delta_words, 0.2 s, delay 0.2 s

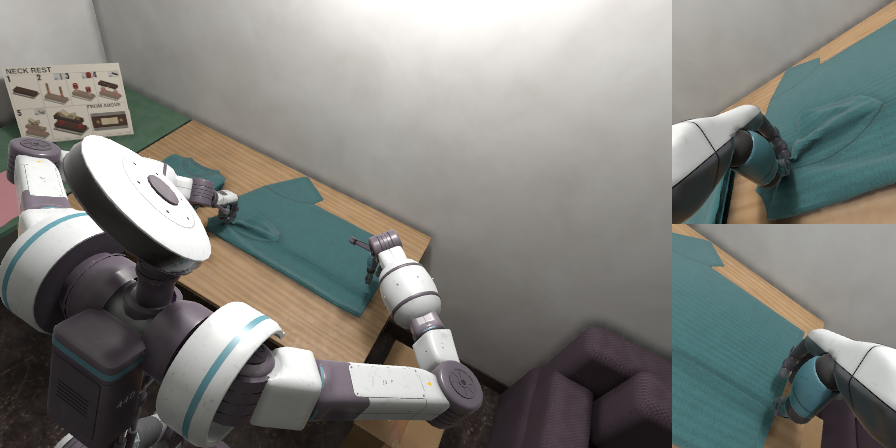R 306 1151 876, -9 98 -16, 47 18 86, 36, tips 21 30 153, 30 86 155, 6 86 155. L -227 1207 1113, 0 100 0, -38 0 -92, 0, tips 22 -54 150, 29 -72 154, 6 -65 152. Base. Camera 2027, 11 72 69, 99 -15 0

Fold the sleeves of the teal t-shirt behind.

R right 0 close 1t500500500i500499500m500499500 L right 2 down 6 away 5 tipaway 0t500501500i500506498m500496501 B500500500
